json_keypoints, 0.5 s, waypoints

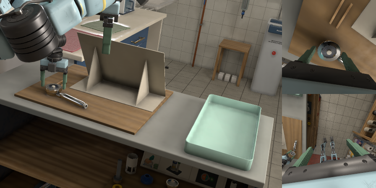R 482 -130 446, 0 0 -100, 0 -100 0, 110. L 264 431 56, 1 -2 -100, 99 -12 1, 85. Base. Camera 483 -1146 754, 10 91 -40, 99 -5 13
{"right": {"points": [481.5, -129.9, 566.2, 481.7, -64.7, 446.3, 481.7, -194.7, 446.0]}, "left": {"points": [263.2, 433.1, 175.6, 315.9, 424.8, 56.0, 212.1, 437.3, 55.1]}, "base": [0.0, 0.0, 0.000]}

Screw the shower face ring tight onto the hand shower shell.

{"right": {"points": [481.5, -130.0, 566.1, 481.7, -64.7, 446.2, 481.7, -194.7, 446.0]}, "left": {"points": [263.7, 433.2, 173.6, 305.3, 433.4, 53.7, 222.9, 428.7, 53.5]}}
